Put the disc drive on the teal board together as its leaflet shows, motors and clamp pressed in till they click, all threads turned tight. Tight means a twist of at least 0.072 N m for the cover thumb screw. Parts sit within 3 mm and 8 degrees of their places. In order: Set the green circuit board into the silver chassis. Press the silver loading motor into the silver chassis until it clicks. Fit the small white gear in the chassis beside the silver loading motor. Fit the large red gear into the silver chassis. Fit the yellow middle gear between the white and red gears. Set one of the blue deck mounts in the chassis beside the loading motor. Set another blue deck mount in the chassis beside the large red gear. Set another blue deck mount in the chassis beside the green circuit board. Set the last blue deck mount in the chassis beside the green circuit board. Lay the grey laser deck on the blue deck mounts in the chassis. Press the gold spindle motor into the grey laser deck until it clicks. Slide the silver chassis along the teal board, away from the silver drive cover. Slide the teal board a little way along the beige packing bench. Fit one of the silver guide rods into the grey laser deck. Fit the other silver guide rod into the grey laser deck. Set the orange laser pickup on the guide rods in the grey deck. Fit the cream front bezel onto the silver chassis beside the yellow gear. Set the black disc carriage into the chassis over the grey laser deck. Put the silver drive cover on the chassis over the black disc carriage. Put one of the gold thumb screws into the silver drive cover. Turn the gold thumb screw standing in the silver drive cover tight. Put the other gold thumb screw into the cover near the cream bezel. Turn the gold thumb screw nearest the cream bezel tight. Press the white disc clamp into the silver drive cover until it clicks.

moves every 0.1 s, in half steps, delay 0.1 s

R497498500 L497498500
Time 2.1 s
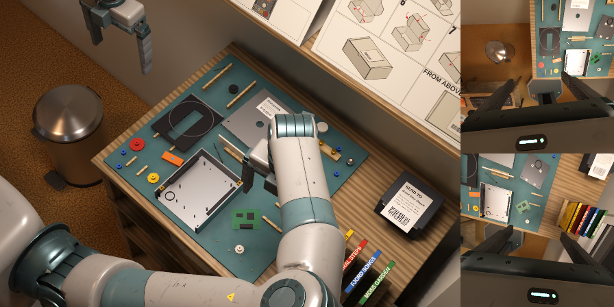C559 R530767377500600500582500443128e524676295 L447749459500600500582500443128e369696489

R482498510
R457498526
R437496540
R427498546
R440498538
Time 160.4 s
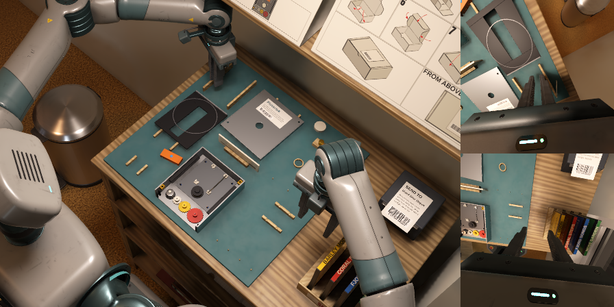C559 R553787377500600500575500433056e569740296 L499819502500600499457501590015e414751493

L496516582503506500500
L499510545
L500504518
hold
hold
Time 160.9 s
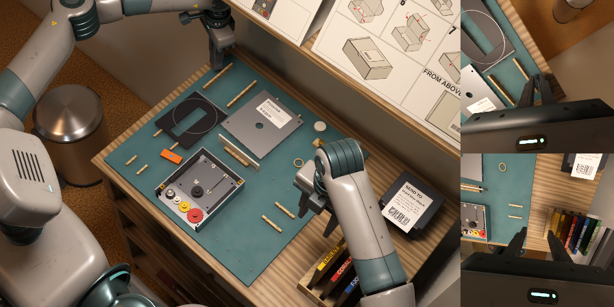C559 R553787377500600500575500433056e569740296 L499822513500600500459500591015e416752493

hold
hold
L497498500500498500494
hold
hold
hold
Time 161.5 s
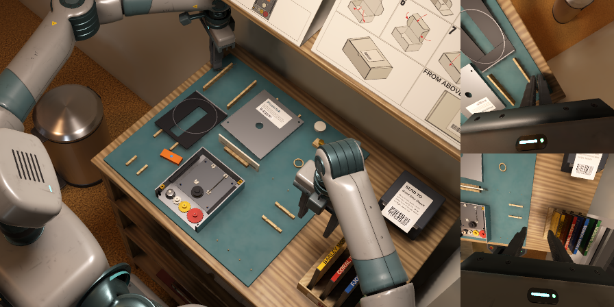C559 R553787377500600500575500433056e569740296 L499822513500600500458500591007e416752493

hold
L497502497500500497500
L496504495
L495508497
L496510498
L497512500
L499512498
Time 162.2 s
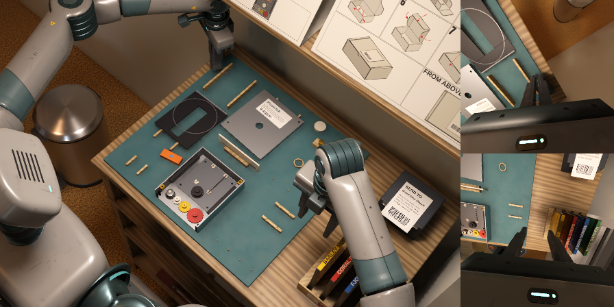C559 R553787377500600500575500433056e569740296 L499823513501600500458500591007e415753493

L499512498
L499510498
L497512500
L497512500
L497512500
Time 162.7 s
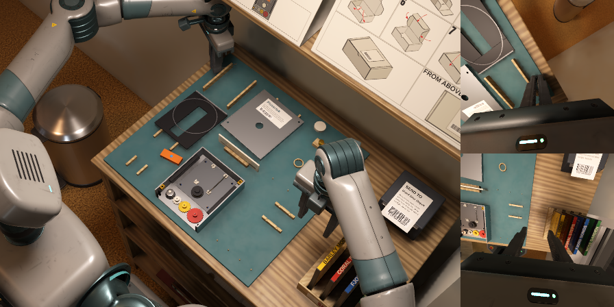C559 R553787377500600500575500433056e569740296 L499826513501600500458500591007e415755493

L497510500
hold
hold
hold
L497498500500498500493
hold
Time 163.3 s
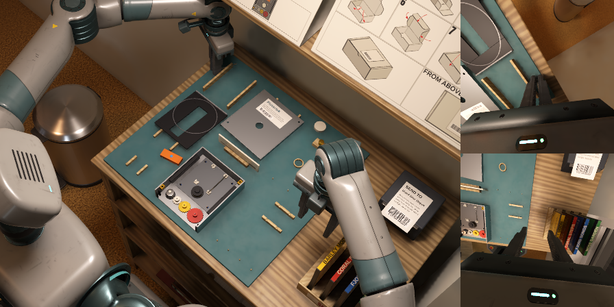C559 R553787377500600500575500433056e569740296 L499828513501600500458500591007e415756493

hold
hold
hold
L495498497500494500500
L493496495500486500500
L488496492500474500500
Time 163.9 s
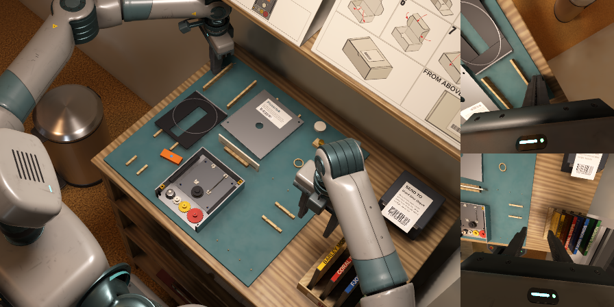C559 R553787377500600500575500433056e569740296 L499828513501600500456500590002e415756493

L485498489500464500500
L481498487500460500500e487494506
L483498486500462500500
L484498490500470500500
L488500492500480500500
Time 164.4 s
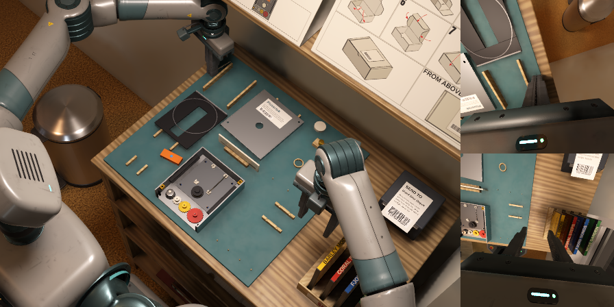C559 R553787377500600500575500433056e569739296 L496828511500600500434500576002e411754495

L493498495500488500500
hold
hold
hold
L499498498500500500510
L497498500500500500508
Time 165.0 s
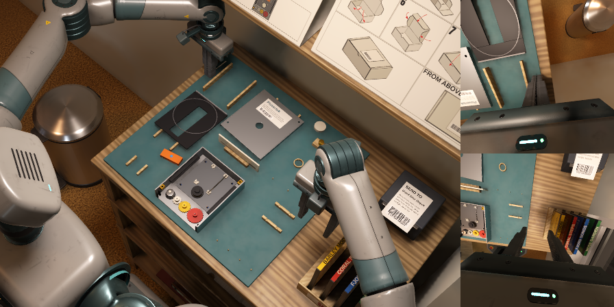C559 R553787377500600500575500433056e569739296 L495828510500600501429500570002e411754495

hold
hold
hold
hold
hold
hold
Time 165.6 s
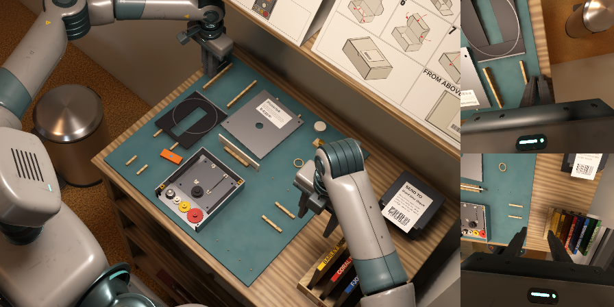C559 R553787377500600500575500433056e569739296 L495828510500600501429500570009e411754495

hold
L501498502
L505498506
L510498512
L514498517499500498500
L517498520
L516500518
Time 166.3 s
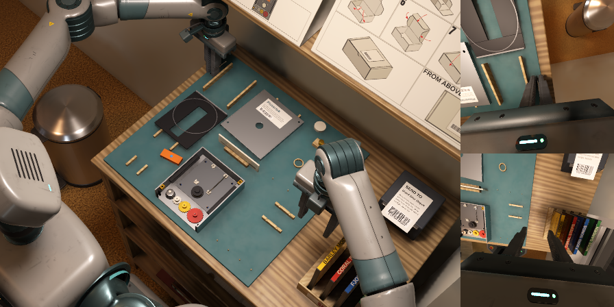C559 R553787377500600500575500433056e569739296 L497828513500600500429500570009e414755494

L512500514
L506500508
hold
hold
hold
L497498500500500500491
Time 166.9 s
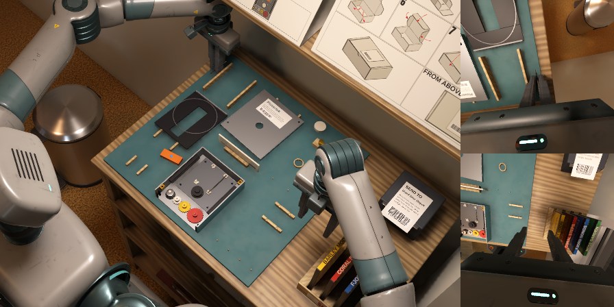C559 R553787377500600500575500433056e569739296 L499828515501600500429501570009e416755492

hold
hold
hold
L499488498
L499462498
L497440484
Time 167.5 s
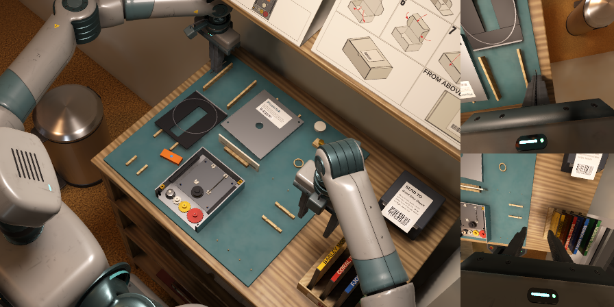C559 R553787377500600500575500433056e569739296 L499827515500600500429500570002e417754492

L493436448
L489450413
L487468385
L486480373498498501500
L487486367
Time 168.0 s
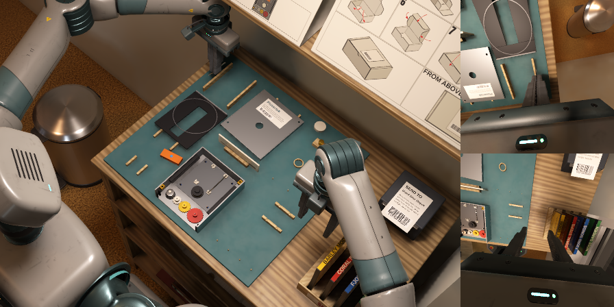C559 R553787377500600500575500433056e569739296 L498817500501600501429500570002e412748494

L487490364
L487490364497498500500e509486495
L487490364e519488492
L488488366498498501500e527486488
L488488366498498501500
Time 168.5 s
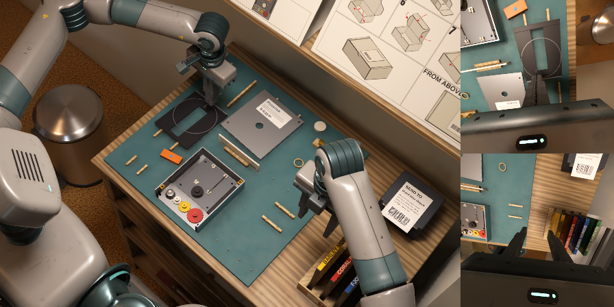C559 R553787377500600500575500433056e569740296 L496815471501600500428500569002e413745493

L488488366
L485488365498498501500
L485488365
L487494370498498501500
L488506374
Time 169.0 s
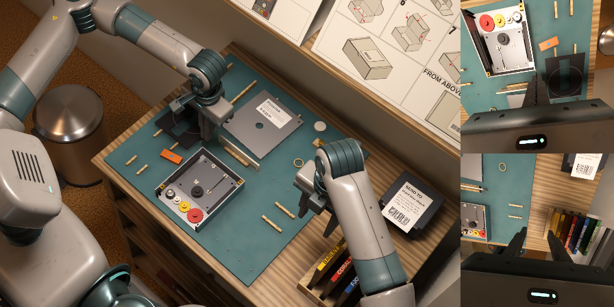C559 R553787377500600500575500433056e569740296 L493812442500600501427500568002e424742488

L489524394499498498500
L491546434
L494554471
L496540493
hold
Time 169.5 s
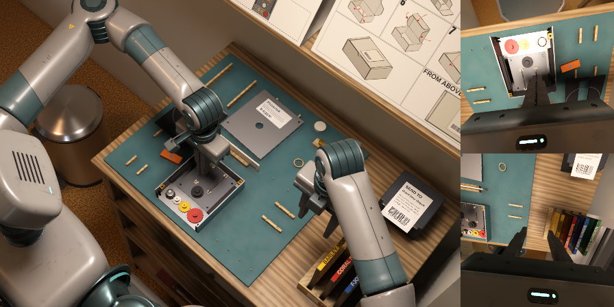C559 R553787377500600500575500433056e569740297 L492820426500600500426500568002e431747485

L497502500500500500500
hold
hold
L498500501
L497502500
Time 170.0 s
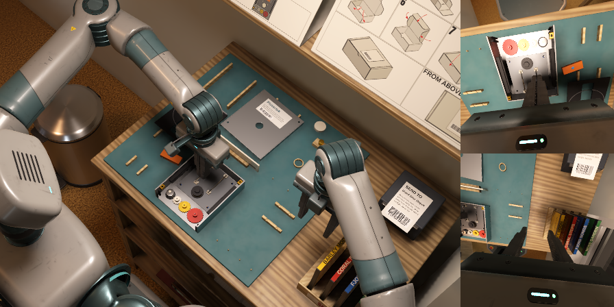C559 R553787377500600500575500433056e569740296 L492821426500600500426500568002e431747485

L497506500
L497508500
L497510500
L497512500
L497510500
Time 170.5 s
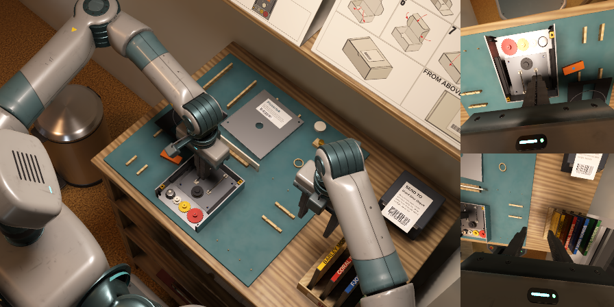C559 R553787377500600500575500433056e569740296 L492823426500600500426500568002e431749485

hold
hold
hold
L497500500498500501538
hold
hold
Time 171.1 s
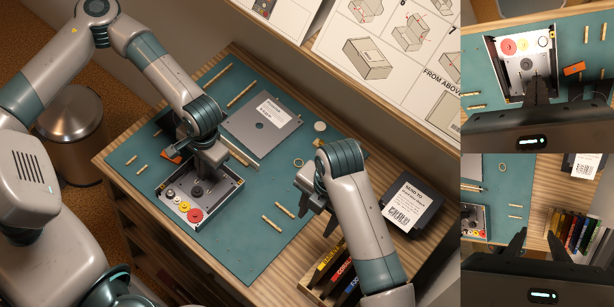C559 R553787377500600500575500433056e569740296 L492824426500600500426500568023e431749485

hold
L497496500
L496478501
L493452504e491464502
L471436519502494499500
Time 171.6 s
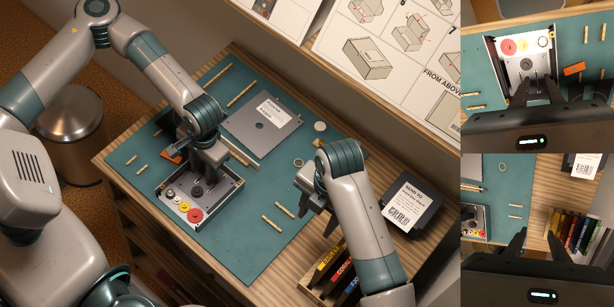C559 R553787377500600500575500433056e569740296 L491823426499600499426500568040e431747485

L445436537502486499500
L418460554500472500500
L405486565500460500500
L413508561500464500500
L428518548
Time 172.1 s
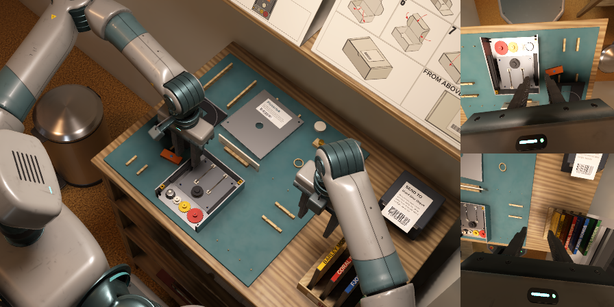C559 R553787377500600500575500433056e569740297 L478814435500600500416500554040e412742493

L454516529
L475510514
hold
hold
hold
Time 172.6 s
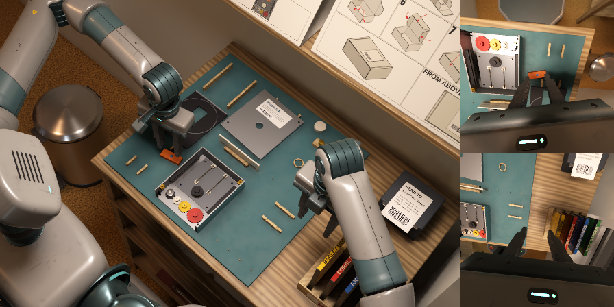C559 R553787377500600500575500433056e569740296 L470816441500600500413500549040e406744496

L497498500500498500525
hold
hold
hold
hold
L500502500
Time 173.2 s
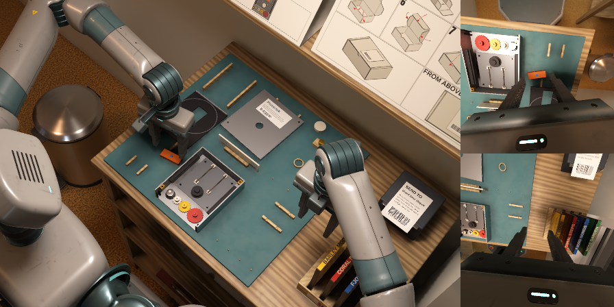C559 R553787377500600500575500433056e569740296 L470816441500600500412500548065e406744496

L500504500
L498508501
L498510501
L497512500
L497512500
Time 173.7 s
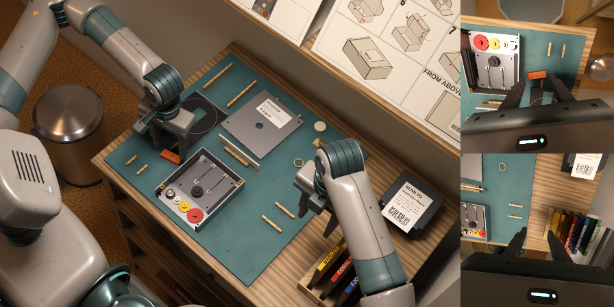C559 R553787377500600500575500433056e569740296 L471818441500600500412500548065e406745496

L497512500
L497512500
L497512500
L499514498
L499514498
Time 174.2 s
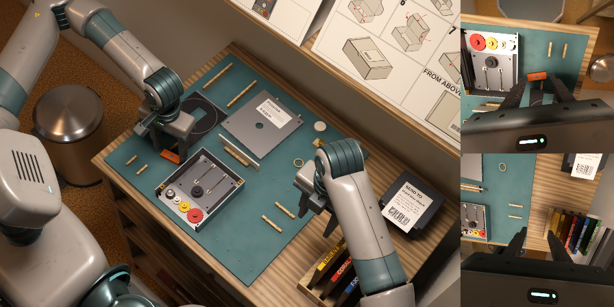C559 R553787377500600500575500433056e569740296 L471821441500600500412500548065e406747496

L499512498
L497512500
L497512500
L497512500
L497512500
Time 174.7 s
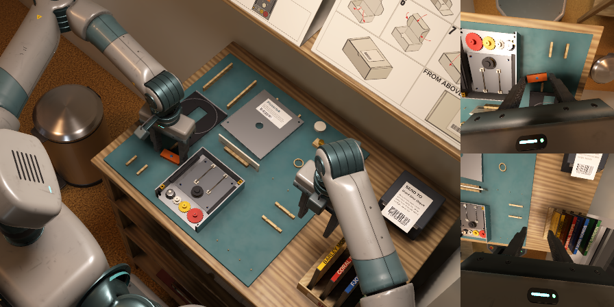C559 R553787377500600500575500433056e569740296 L471824441500600500412500548065e406749496

L497512500
L497514500
hold
hold
hold
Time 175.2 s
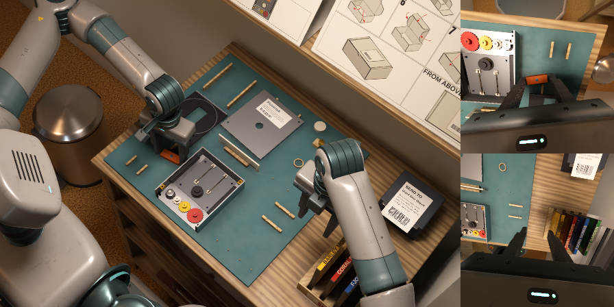C559 R553787377500600500575500433056e569740296 L471827441500600500412500548065e406751496

L497498500500500500460
L497498500500500500460
L497498500500500500460
L500498500500500500490
L500498500500500500490
L499476498500500500490e503478497
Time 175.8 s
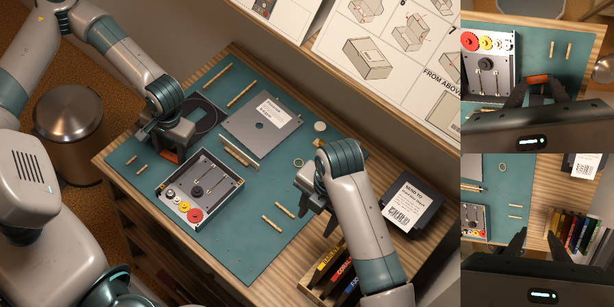C559 R553787377500600500575500433056e569740296 L471827441500600500412500548055e407751496

L499446498
L509414492
L524398482500502500500
L554422462500512500500
L581462441500526500500
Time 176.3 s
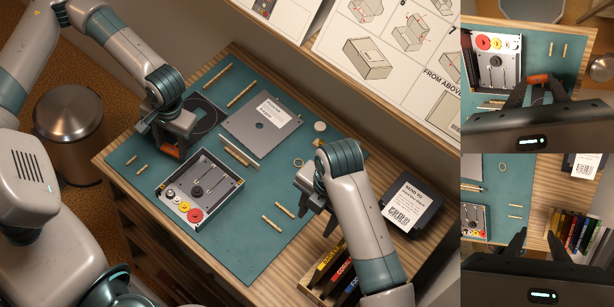C559 R553787377500600500575500433056e569740296 L473813439500600500413500549055e411740494

L599504429500536500500
L604528428500536500500
L586544440500526497500
L560554457500514497500
L533546477
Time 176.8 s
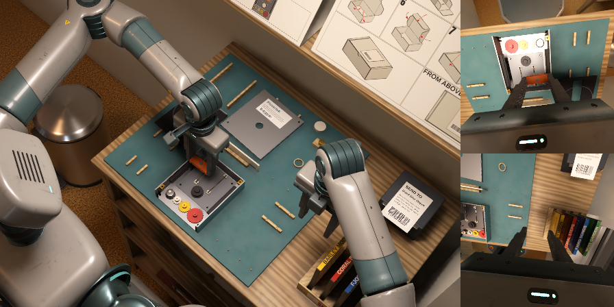C559 R553787377500600500575500433056e569740297 L493815425499600500425499567055e433744483

R496496501
hold
hold
hold
L497500500
L497502500498498501500
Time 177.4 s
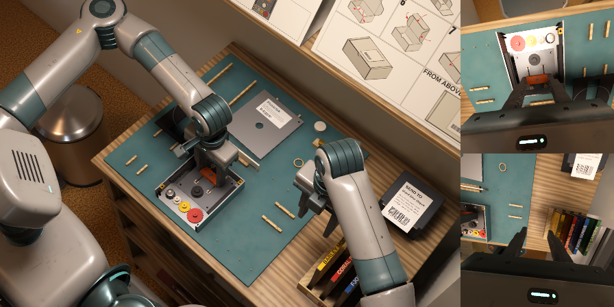C559 R553787377500600500575500433056e569740296 L496820423500600500426500568055e435747482

L497504500
L497508500
L497510500
L497512500
L497510500
